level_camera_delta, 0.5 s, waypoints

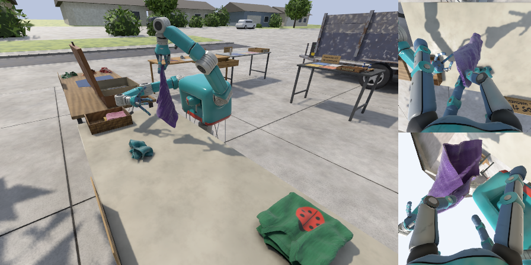R -336 431 1195, 97 -1 -23, 23 0 97, 44, tips 0 -29 123, 92 0 112, 0 29 123, -96 0 108. L -208 197 1124, -10 99 14, 99 11 -11, 0, tips 0 8 125, 83 0 119, 0 -4 127, -76 0 122. Base. Camera 640, 0 49 87, 100 1 0

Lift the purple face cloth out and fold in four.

R570489488500496500500t500500500i504500496m500500500r500500500 L500500500t500478486i502500498m500531479r500500500 B500500500
